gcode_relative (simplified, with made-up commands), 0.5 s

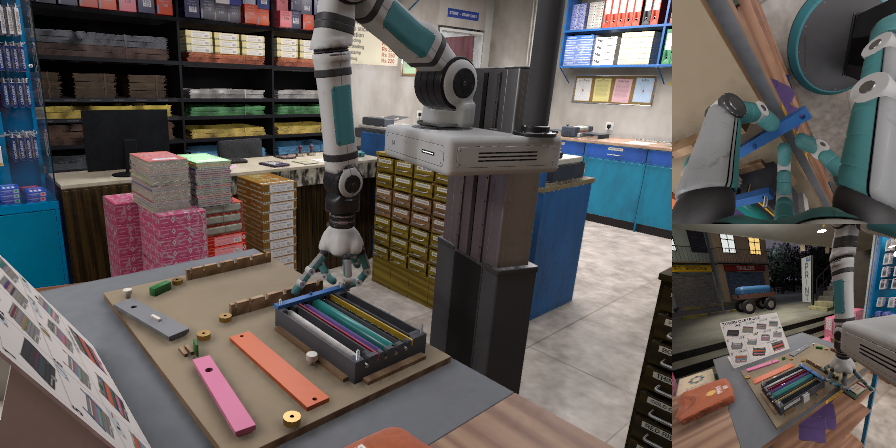R 336 67 26, 0 0 -100, -53 85 0, 28, tips 0 -22 132, 113 -37 129, 13 18 133, -13 18 133, -113 -36 129. Base. Camera 689 1080 485, -30 -91 -27, -95 31 2

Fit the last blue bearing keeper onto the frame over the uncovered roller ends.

G91 G1 X-0.2 Y-0.2 Z-11.6 A0.0 B0.0 C0.0 S28.2
